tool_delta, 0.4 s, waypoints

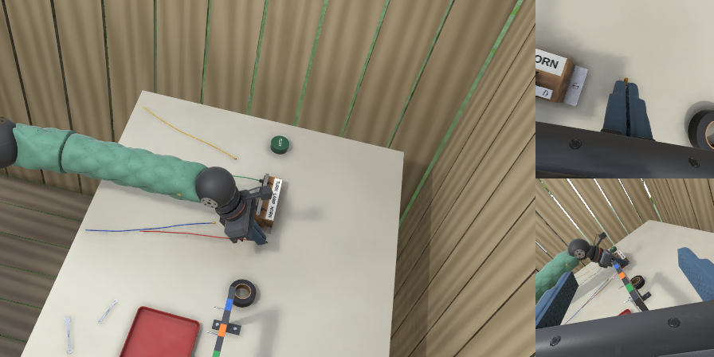R 52 1043 354, 46 7 89, 83 31 -45, 110. L 157 1268 812, 57 82 -5, -9 0 -100, 1. Camera 2114, 11 78 61, 99 -14 0

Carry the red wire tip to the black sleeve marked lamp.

R500500500500500500500 L509452446498500503499
